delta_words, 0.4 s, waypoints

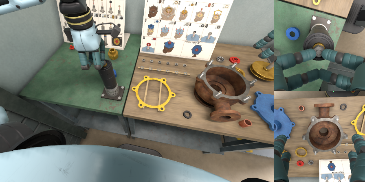R 365 168 211, 0 100 0, -98 0 21, 112, tips 19 -66 131, 19 66 131, -19 66 131, -19 -66 131. L -134 275 280, 0 100 0, 5 0 -100, 7, tips 19 11 110, 19 -13 110, -19 -5 107, -19 5 107. Base. Camera 1288, 0 85 53, 100 0 0

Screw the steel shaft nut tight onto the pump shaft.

R away 1i500500500 L right 8 down 2 away 18 cw 60 close 7t500488491i500517487m500511490r500489490 B500500500
